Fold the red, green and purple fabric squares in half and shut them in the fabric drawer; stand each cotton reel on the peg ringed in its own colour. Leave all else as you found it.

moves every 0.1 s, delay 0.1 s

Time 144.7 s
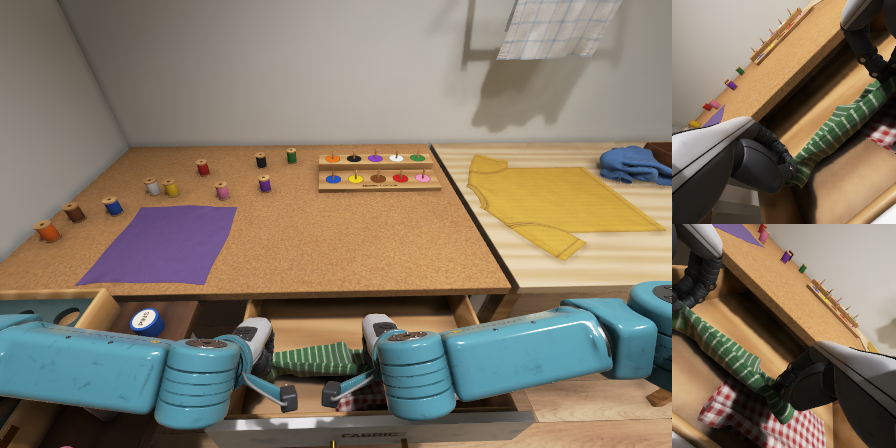C540 R515626305500600496498504600000t509551621i522549625m504563624e589570286 L469627303501600496502496400000t521456621i520439624m506453625e396568279 E500540

R501512490496500500500 L498513490495500500500
R501512491496500499500 L498514491495499500500
R502511492495500499500 L498513492496499501500
R501509493496500500500 L498511493496500501500
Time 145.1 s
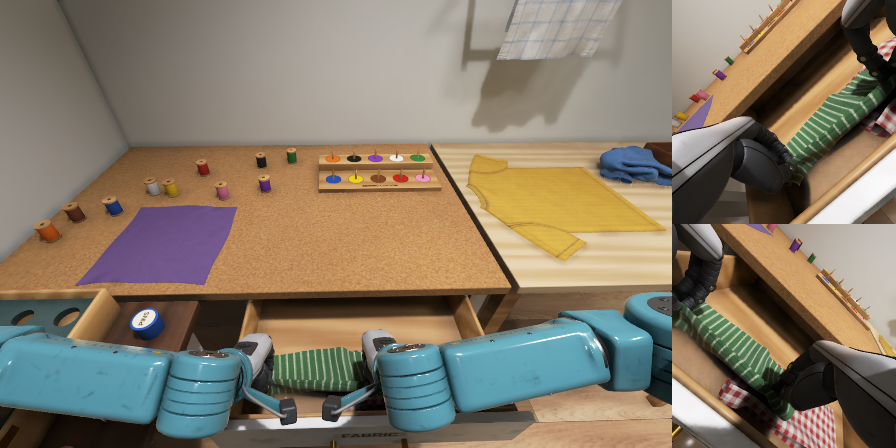C540 R515631300500599490498510599000t509551621i522549625m504563624e589573285 L469632299501599490502490401000t521456621i520439624m506453625e396570277 E500540

R501507495 L498508495
R502504497499500500500
hold
L499501500
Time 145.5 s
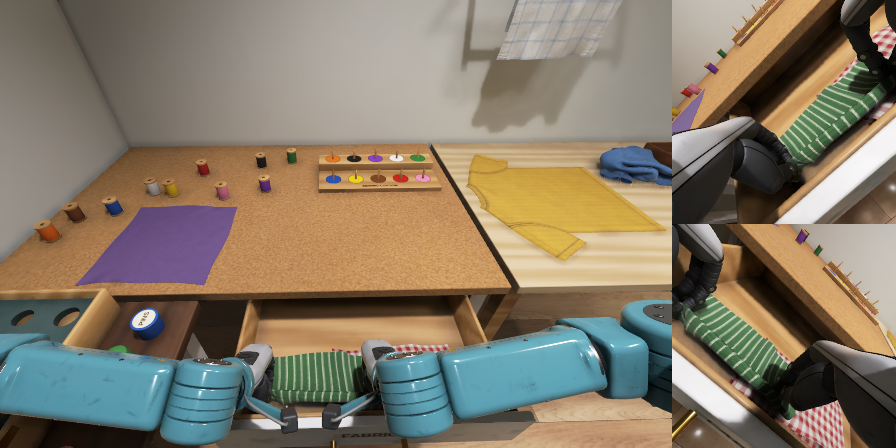C540 R515633298500599487498513599000t509551620i522549625m504563624e589574284 L469635297500599487501487401000t521456621i520439624m506453625e396571277 E500540

hold
hold
hold
Rt509518491i497483492m501493497 Lt498482491i500514495m499509494
Rt507503498i499496497m501497499 Lt496494497i500507498m499498498
